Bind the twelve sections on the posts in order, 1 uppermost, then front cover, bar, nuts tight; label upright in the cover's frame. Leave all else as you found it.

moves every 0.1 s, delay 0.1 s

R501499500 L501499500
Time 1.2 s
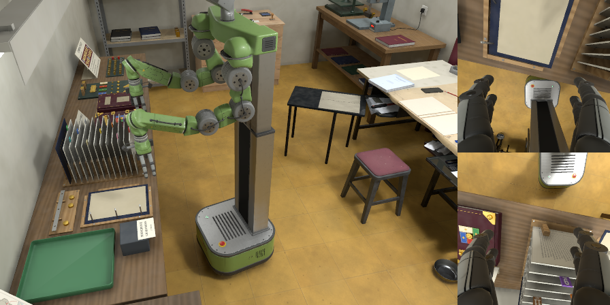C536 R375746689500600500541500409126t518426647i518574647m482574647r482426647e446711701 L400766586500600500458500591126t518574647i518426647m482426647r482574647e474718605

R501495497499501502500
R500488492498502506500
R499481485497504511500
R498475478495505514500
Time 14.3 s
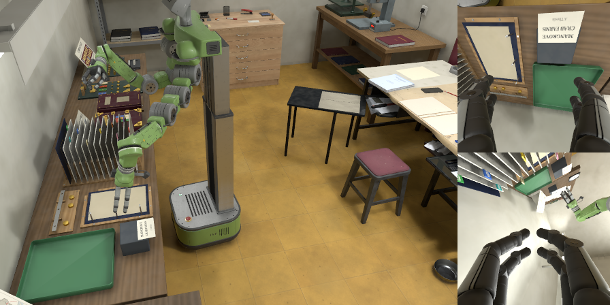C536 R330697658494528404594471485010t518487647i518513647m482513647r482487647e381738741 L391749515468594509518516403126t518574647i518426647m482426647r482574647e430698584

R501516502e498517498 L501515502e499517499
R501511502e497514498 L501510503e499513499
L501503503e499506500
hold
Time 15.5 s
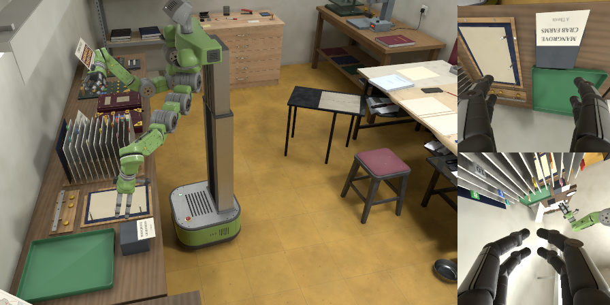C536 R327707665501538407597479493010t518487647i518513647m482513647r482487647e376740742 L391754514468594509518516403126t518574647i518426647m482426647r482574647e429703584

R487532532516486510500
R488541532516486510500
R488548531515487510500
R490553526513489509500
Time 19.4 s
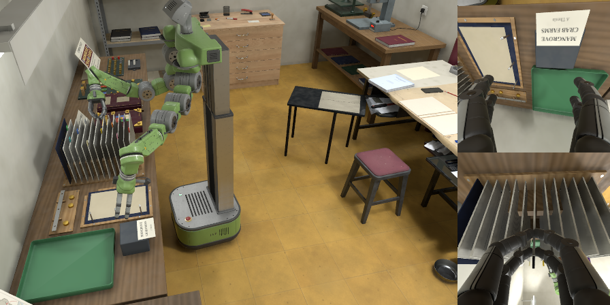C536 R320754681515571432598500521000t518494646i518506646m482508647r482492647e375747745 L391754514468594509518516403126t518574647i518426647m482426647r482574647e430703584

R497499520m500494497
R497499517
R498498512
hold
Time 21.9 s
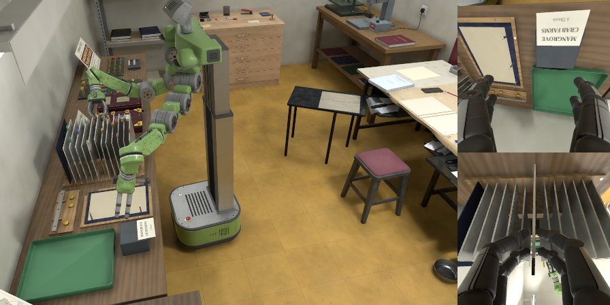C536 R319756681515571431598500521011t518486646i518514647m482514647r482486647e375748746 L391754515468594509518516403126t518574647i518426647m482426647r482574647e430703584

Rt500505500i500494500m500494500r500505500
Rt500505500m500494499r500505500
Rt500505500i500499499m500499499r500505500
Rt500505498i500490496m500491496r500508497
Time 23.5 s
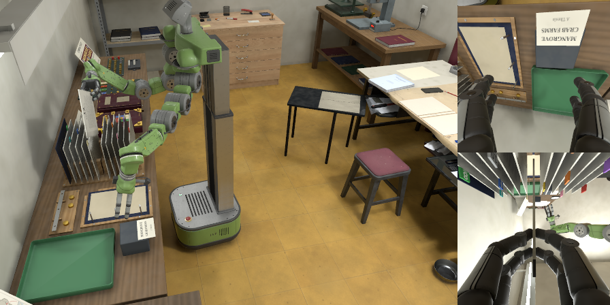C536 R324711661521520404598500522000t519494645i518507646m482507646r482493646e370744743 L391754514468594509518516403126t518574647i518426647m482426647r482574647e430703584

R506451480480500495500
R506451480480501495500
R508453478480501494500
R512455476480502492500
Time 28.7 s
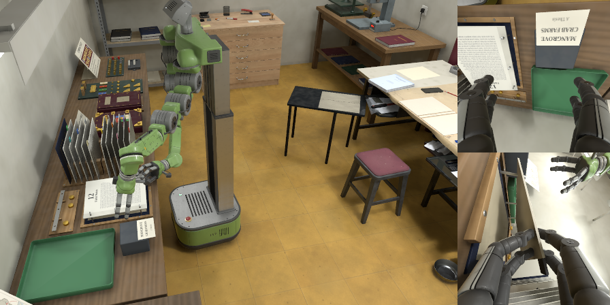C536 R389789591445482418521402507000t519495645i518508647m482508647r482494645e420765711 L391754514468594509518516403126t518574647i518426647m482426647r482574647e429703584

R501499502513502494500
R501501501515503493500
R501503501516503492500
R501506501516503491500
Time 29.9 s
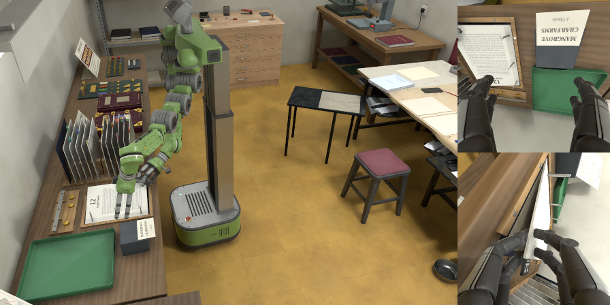C536 R389797591443541429487410459000t518492646i518506645m482505645r482492647e421763713 L391754514468594509518516403126t518574647i518426647m482426647r482574647e429703584

hold
hold
R505498507502501500500t500515492i500478488m500477487r500524487
R509495513502500500500t499500500i500499500m500499500r500501500
R514487521501498501500t500499500i500501500m500501500r500499500
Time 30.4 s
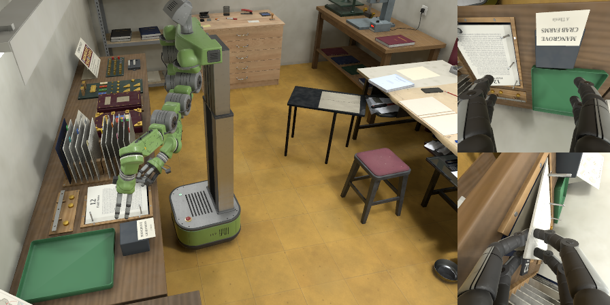C536 R389797592443541429487410458000t518492647i518506645m482505645r482492647e421763713 L391754514468594509518516403126t518574647i518426647m482426647r482574647e429703584

R520477531499495502500t500499499i500501499m500501499r500499499
R516459531498489503500t500499499i500501499m500501499r500499499
R509445526497484505500t500497500i500503500m500502500r500499499
R505437523497481506500m500503500r500498499
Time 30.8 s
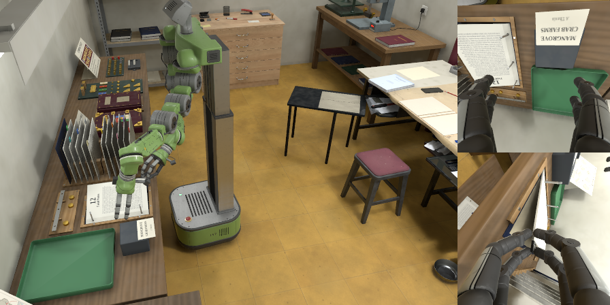C536 R396785603450539423495410458002t518490646i518508645m482507645r482488647e420768730 L391754515468594509518516403126t518574647i518426647m482426647r482574647e429703584

R504436523497480506500i500503500m500504500
R504435523497480506500i500503501m500504501r500499500
R504434524496480506500
R501434526497481508500i500502501m500502501
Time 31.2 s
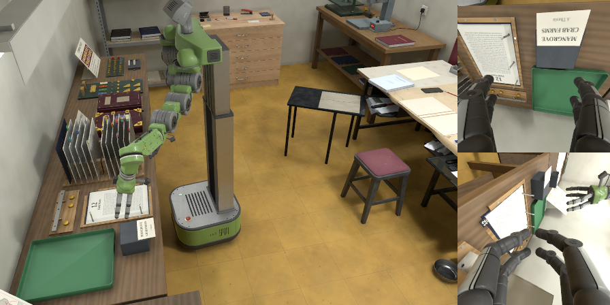C536 R398759612471533410514408462008t518487647i518511646m482511646r482487647e418767741 L391754514468594509518516403126t518574647i518426647m482426647r482574647e429703584

R496434528497481509500
R489436530498482511500
R482439531499483514500
R474444532500486517500
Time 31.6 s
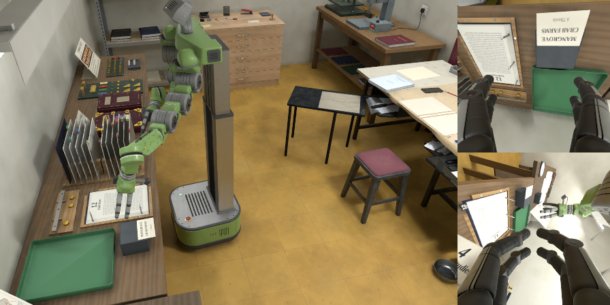C536 R398736622490528405532410470009t518487647i518512647m482512646r482487647e415764743 L391754515468594509518516403126t518574647i518426647m482426647r482574647e429703584

R467448534500488519500
R460454535501490521500
R454459535501493523500
R449465535501496524500
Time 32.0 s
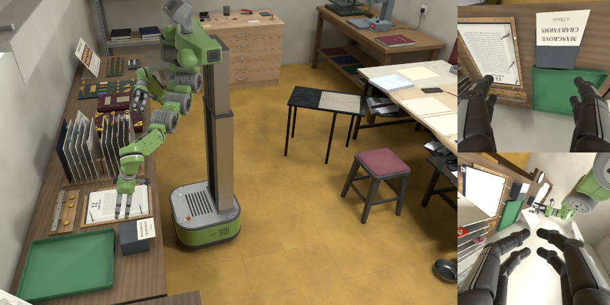C536 R385715635500528404559422478009t518487647i518513647m482512646r482487647e408757739 L391754514468594509518516403126t518574647i518426647m482426647r482574647e429703584

R446471534501498524500
R444475533501499524500
R443478533501500525500
R443480535502500525500
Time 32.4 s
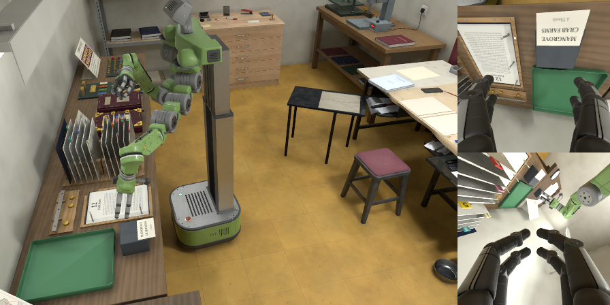C536 R360701651494528404585451480009t518487647i518513647m482512646r482487647e392749738 L391754514468594509518516403126t518574647i518426647m482426647r482574647e429703584

R444484536503499525500e470484509 Le500500500
R448496538505495524500
R455511540509491521500
R467530540513488516500
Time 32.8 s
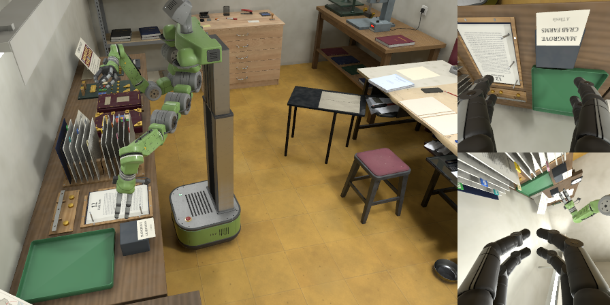C536 R340697664489530405597481482009t518487647i518513647m482512646r482487647e383744741 L391754514468594509518516403126t518574647i518426647m482426647r482574647e429703584

R480544537516486511500
R492554532519485507500
R500559529520485504500
R503561525519486502500
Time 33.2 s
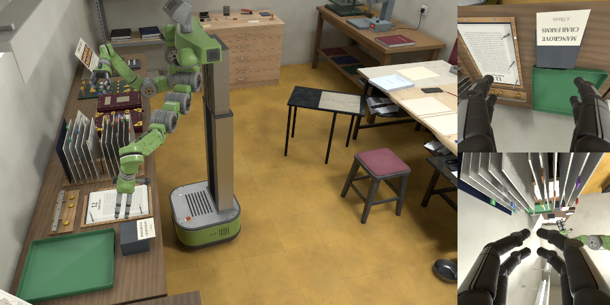C536 R330717681502552414600501503009t518487647i518513647m482512646r482487647e379743749 L391754515468594509518516403126t518574647i518426647m482426647r482574647e430703584

R503562521517487501500
R503559515514490500500
R503553508509494500500e511513501
R502542503505497500500e510515500
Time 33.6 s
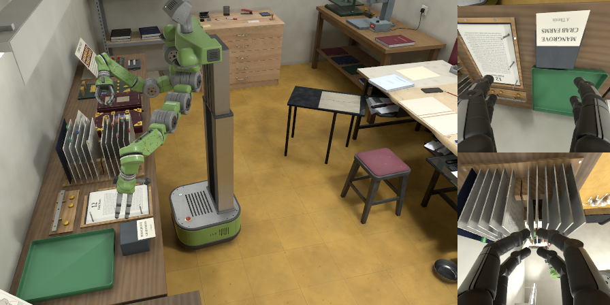C536 R331740688513567427598500519009t518487647i518513647m482512646r482487647e382745750 L391754515468594509518516403126t518574647i518426647m482426647r482574647e430703584

R502530501
R501515501
R501505501
hold
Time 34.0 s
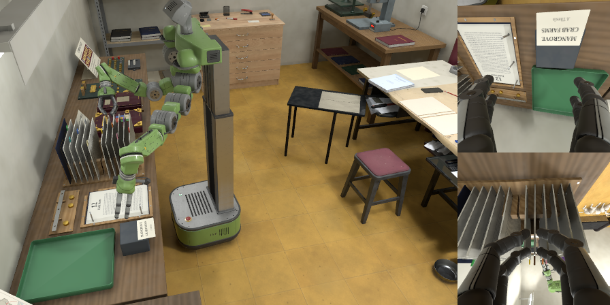C536 R332754688516571431598499521009t518487647i518513647m482512646r482487647e385750750 L391754514468594509518516403126t518574647i518426647m482426647r482574647e429704584

hold
R503499494
R505500488500500501500
R506500486
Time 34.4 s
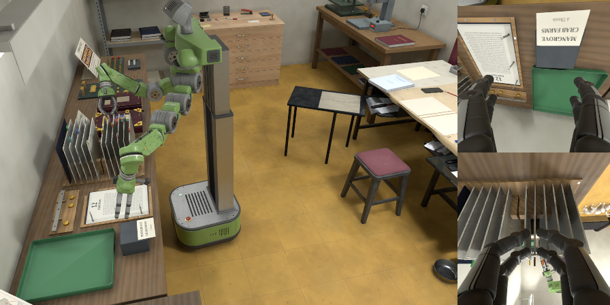C536 R333754687515571431598499521009t518487647i518513647m482512646r482487647e385751749 L391754515468594509518516403126t518574647i518426647m482426647r482574647e429704584

R506500488
R504499493
hold
hold
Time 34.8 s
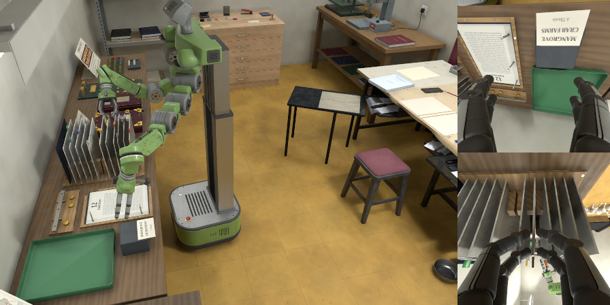C536 R334754682515571431598500521009t518487647i518513647m482512646r482487647e386752748 L391754514468594509518516403126t518574647i518426647m482426647r482574647e429704584

hold
Rt500505500i500495500m500495500r500505500
hold
Rt500505500i500495500m500495500r500505500
Rt500505500i500495500m500495500r500506500
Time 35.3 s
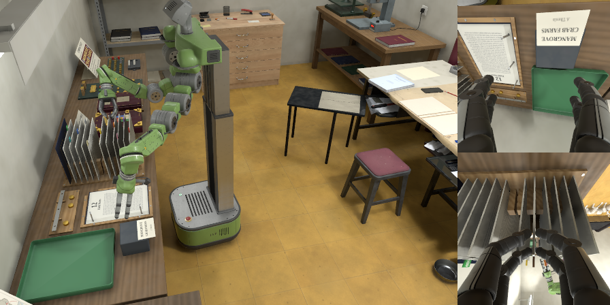C536 R334754682515571431598500521001t518492647i518509647m482509647r482491647e386752748 L391754514468594509518516403126t518574647i518426647m482426647r482574647e429704584

Rt500504498i500495497m500494497r500506497
Rt500512493i500482490m500481490r500520489
R500500505t500515491i500477486m500476486r500524485
R498499512t500508496i500488494m500486493r500514493
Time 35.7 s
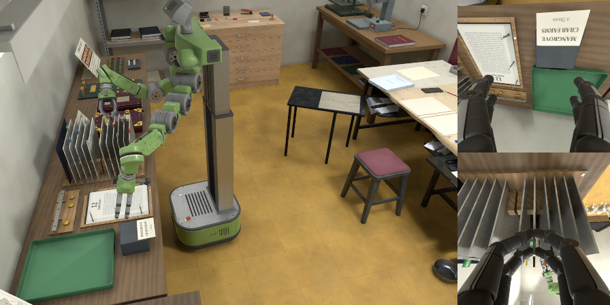C536 R334754682515571431598500521000t518495646i518506646m482508646r482493647e386752748 L391754515468594509518516403126t518574647i518426647m482426647r482574647e429704584

R497498518t500500499i500498499m500496498r500504498
R496498521t500499499i500499499
R497499519
R498499517r500505498
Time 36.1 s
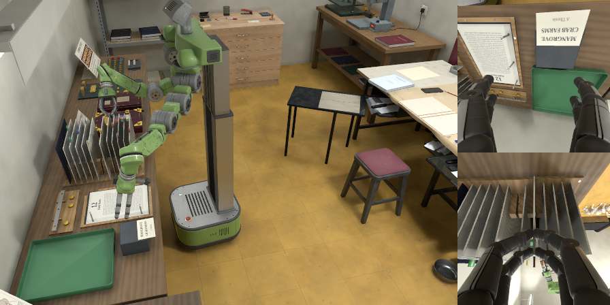C536 R333754688515571431598500521000t518493645i518506645m482508646r482492646e386751750 L391754514468594509518516403126t518574647i518426647m482426647r482574647e429704584

R498499512
Rt500502500
hold
hold
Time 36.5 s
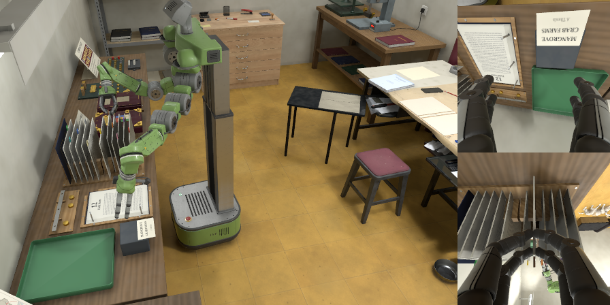C536 R332754692515571431598500521000t518493646i518507645m482508646r482492646e386750752 L391754515468594509518516403126t518574647i518426647m482426647r482574647e429704584

hold
Rm500496498r500504498
R501499502t500498500i500502500m500500499r500500499
Rt500494501i500506501m500504500r500496500
Rt500493501i500507501m500505500r500495500
Rm500505501r500495501
Rr500497500
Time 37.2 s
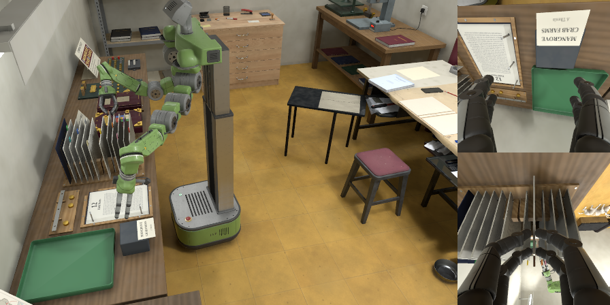C536 R332754692515571431598500521009t518487647i518512646m482512646r482488646e386750752 L391754515468594509518516403126t518574647i518426647m482426647r482574647e429704584

R502501497m500501500
R504503489
R505504483
R505503482
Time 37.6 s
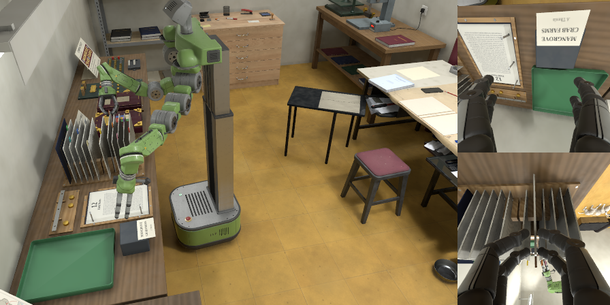C536 R332754690515571431598500521012t518486647i518514646m482514646r482486646e386751751 L391754515468594509518516403126t518574647i518426647m482426647r482574647e429704584

R504502488
hold
R501500500
hold
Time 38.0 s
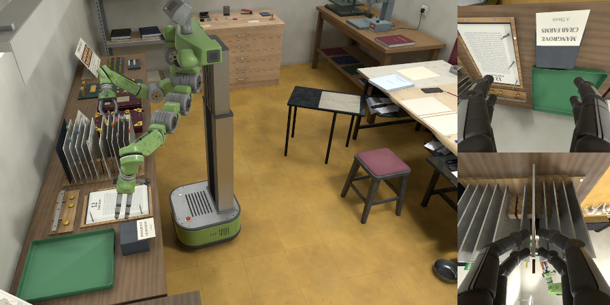C536 R334756685515571431598500521012t518486647i518514646m482514646r482486646e386752749 L391754514468594509518516403126t518574647i518426647m482426647r482574647e429704584

hold
R501499502t500505500i500496500m500496500r500504500
hold
Rt500505500i500496500m500496500r500504500
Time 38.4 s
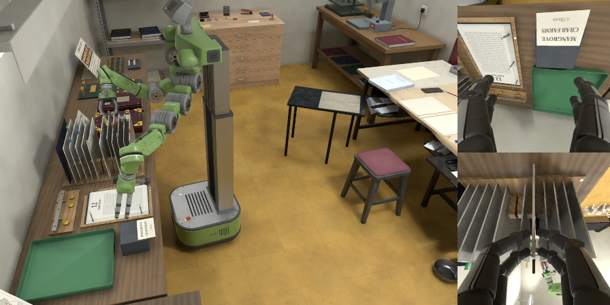C536 R334756685515571431598500521008t518488647i518513646m482512646r482488646e386752749 L391754515468594509518516403126t518574647i518426647m482426647r482574647e429704584

Rt500505500i500495500m500496500r500504500
Rt500505500m500496500r500504500
Rt500500499i500498500m500495500r500504500
Rt500502499m500498499r500501500
Rt500514493i500482491m500482491r500517491
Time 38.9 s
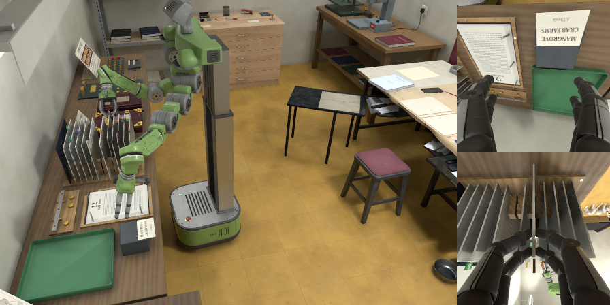C536 R334756685515571431598500521002t518491647i518510647m482509647r482491647e386752749 L391754515468594509518516403126t518574647i518426647m482426647r482574647e429704584

Rt500526486i500467479m500468479r500532479
Rt500532479i500458468m500459468r500541468
Rm500460469r500539470
Rt500529480
R502493499498500499500
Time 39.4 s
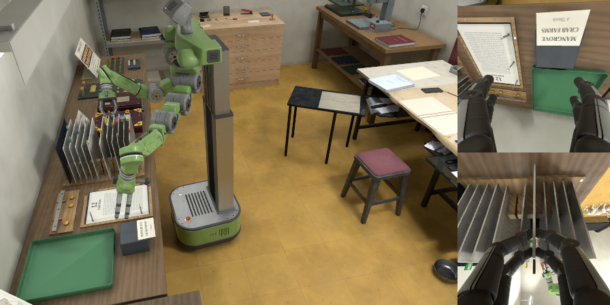C536 R334756685515571431598500521000t518495646i518508646m482507646r482494645e386752749 L391754515468594509518516403126t518574647i518426647m482426647r482574647e429704584

R502483494494500498500
R503470489489500498500
R504460485484500497500
R505454483481500496500
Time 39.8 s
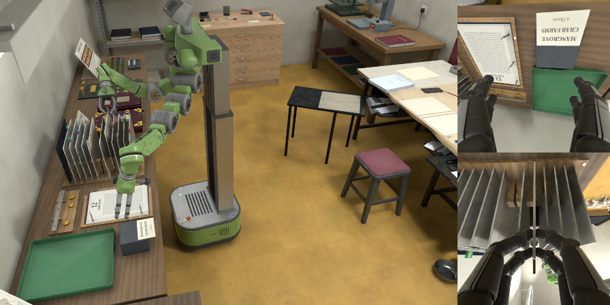C536 R334747681517563425598500522000t518495646i518508646m482507646r482494645e385751748 L391754514468594509518516403126t518574647i518426647m482426647r482574647e429704584

R506452482480500496500
R506450481480501496500
R506450480480500495500
R506450480479500495500
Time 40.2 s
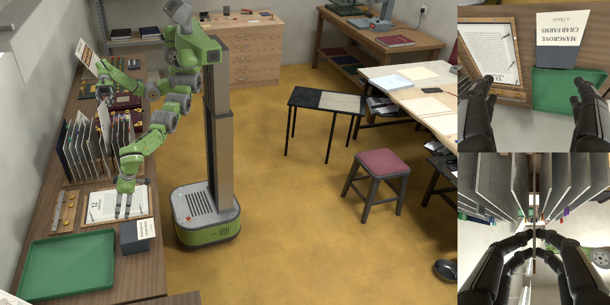C536 R337724671520537409598500521000t518495646i518508646m482507646r482494645e381749747 L391754515468594509518516403126t518574647i518426647m482426647r482574647e429704584

R505451480479500495500
R505450480479500496500
R506450480479500496500
R507451480479501495500
